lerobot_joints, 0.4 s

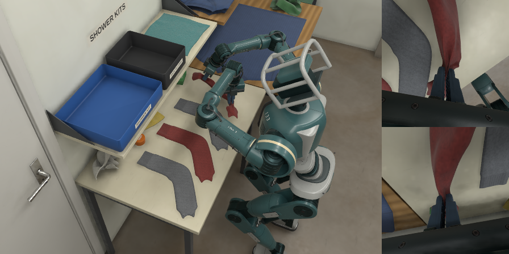R joints 95 55 -86 108 -104 81 -127, 521 -246 880, 40 1 -92, -1 100 1, 4. L joints 99 -9 -86 85 -81 93 -142, 344 -141 878, 0 1 -100, -84 -55 0, 5. Torso joints 244. Base. Camera -55 1169 2255, 28 -59 -76, -91 -41 -1
{"right_j1.pos": 94.6, "right_j2.pos": 55.5, "right_j3.pos": -86.3, "right_j4.pos": 107.8, "right_j5.pos": -103.5, "right_j6.pos": 81.2, "right_j7.pos": -127.2, "right_grip.pos": 4, "left_j1.pos": 99.1, "left_j2.pos": -9.4, "left_j3.pos": -86.3, "left_j4.pos": 84.7, "left_j5.pos": -81.2, "left_j6.pos": 93.3, "left_j7.pos": -142.1, "left_grip.pos": 5, "t1.pos": 243.8, "forward.pos": 0.0, "left.pos": 0.0, "turn_left.pos": 0.0}

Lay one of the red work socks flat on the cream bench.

{"right_j1.pos": 95.4, "right_j2.pos": 43.3, "right_j3.pos": -87.7, "right_j4.pos": 107.0, "right_j5.pos": -105.5, "right_j6.pos": 83.4, "right_j7.pos": -115.8, "right_grip.pos": 4, "left_j1.pos": 98.3, "left_j2.pos": 5.6, "left_j3.pos": -85.8, "left_j4.pos": 101.4, "left_j5.pos": -80.6, "left_j6.pos": 93.7, "left_j7.pos": -140.3, "left_grip.pos": 4, "t1.pos": 246.2, "forward.pos": -0.1, "left.pos": 0.0, "turn_left.pos": 0.0}
